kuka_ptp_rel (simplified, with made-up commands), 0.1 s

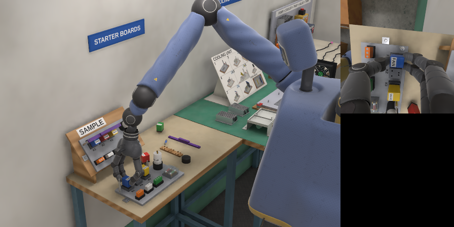R joints 129 -10 -126 102 -30 24 -150, 625 302 57, 2 18 -98, 100 -5 1, 28, tips 0 -27 175, 15 24 176, -15 24 177. Torso joints 580. Camera -343 1392 1069, 51 -74 -45, -83 -56 -1

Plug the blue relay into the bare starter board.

PTP_REL {A1 0.09, A2 0.04, A3 0.07, A4 0.13, A5 -0.04, A6 -0.06, A7 0.07}
GRIP(13.1)
